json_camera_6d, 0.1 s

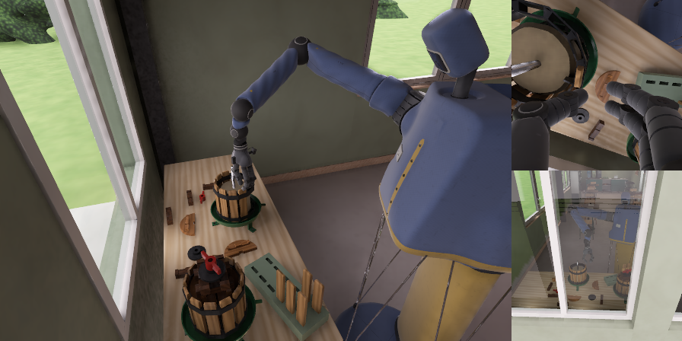R -57 60 1347, 5 86 50, 62 37 -69, 25, tips 0 -24 177, 15 23 178, -15 23 178. Base. Camera 1095, -4 -84 -54
{"arm": {"position": [-0.057, 0.060, 1.347], "rotation": [0.782, -0.343, 0.521, 0.622, 0.368, -0.691], "gripper": 0.025, "thumb": [0.000, -0.024, 0.177], "index": [0.015, 0.023, 0.178], "middle": [-0.015, 0.023, 0.178]}, "base": [0.000, 0.000, 0.000]}

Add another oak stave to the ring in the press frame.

{"arm": {"position": [-0.041, 0.090, 1.312], "rotation": [0.668, -0.404, 0.625, 0.742, 0.303, -0.598], "gripper": 0.025, "thumb": [0.000, -0.024, 0.177], "index": [0.015, 0.023, 0.178], "middle": [-0.015, 0.023, 0.178]}, "base": [0.000, 0.000, 0.000]}
